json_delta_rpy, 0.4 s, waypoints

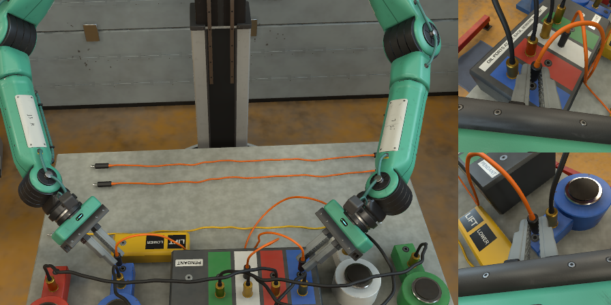R 688 -248 90, 49 69 -54, 81 -58 0, 12. L 747 136 134, 37 -76 -53, -90 -43 -1, 12. Base. Camera 1355 -41 1108, -68 3 -73, 5 100 0

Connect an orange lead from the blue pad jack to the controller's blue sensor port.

{"right": {"position": {"x": -4.4, "y": 2.3, "z": -12.2}, "grip": 0.00}, "left": {"position": {"x": -3.3, "y": 0.1, "z": -12.5}, "grip": 0.00}}
